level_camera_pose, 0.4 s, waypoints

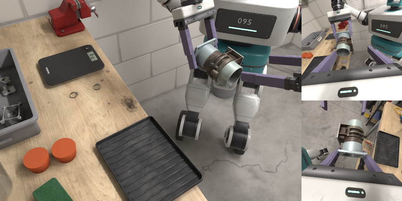R 160 525 661, 26 86 -44, -77 -8 -63, 88. L 299 488 577, -63 43 65, 75 11 65, 128. Camera 684, 0 73 68, 100 0 0
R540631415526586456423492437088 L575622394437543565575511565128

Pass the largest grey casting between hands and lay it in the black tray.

R549631418531586459429492430078 L575623394432536564571508570128
